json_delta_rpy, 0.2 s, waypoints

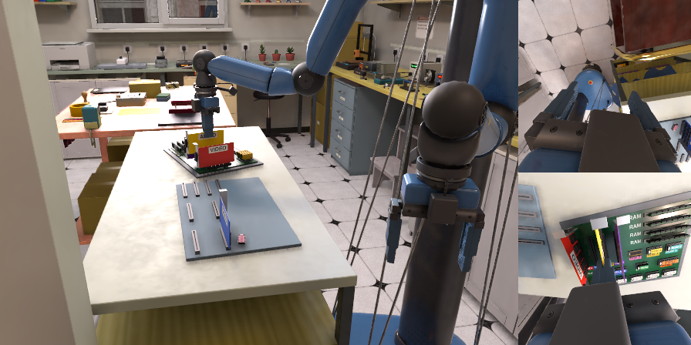R 435 -493 112, 0 0 -100, 10 -99 0, 1. L 354 364 134, 1 1 -100, 81 -59 1, 94. Base. Camera 797 744 477, -37 -85 -37, -92 40 0

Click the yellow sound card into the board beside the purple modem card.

{"right": {"position": {"x": -2.6, "y": -1.0, "z": -10.0}, "rotation": {"roll": -0.3, "pitch": 0.1, "yaw": 0.1}, "grip": 0.00}, "left": {"position": {"x": 0.9, "y": 0.4, "z": -0.4}, "rotation": {"roll": 0.2, "pitch": 0.1, "yaw": 0.0}}, "base": {"forward": -0.1, "left": -0.4, "turn_left": 0.0}}
